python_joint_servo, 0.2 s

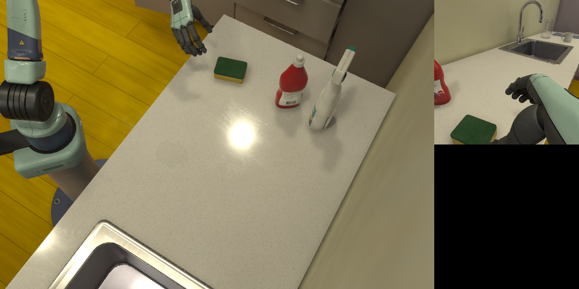R joints -67 50 -75 86 -14 72 134, 558 15 133, 46 -44 -77, -46 -86 22, 83, tips 15 -2 125, 21 96 125, 4 96 125, -13 96 121, -27 97 106. Camera 357 -775 1100, 13 42 -90, 96 -29 0
arm.servo_j([-1.177, 0.874, -1.308, 1.494, -0.246, 1.261, 2.332])
arm.gripper.move(0.083)
arm.move_thumb(0.015, -0.002, 0.125)
arm.move_index(0.021, 0.096, 0.125)
arm.move_middle(0.004, 0.096, 0.125)
arm.move_ring(-0.013, 0.096, 0.121)
arm.move_little(-0.027, 0.097, 0.106)

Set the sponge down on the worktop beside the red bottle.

finish()
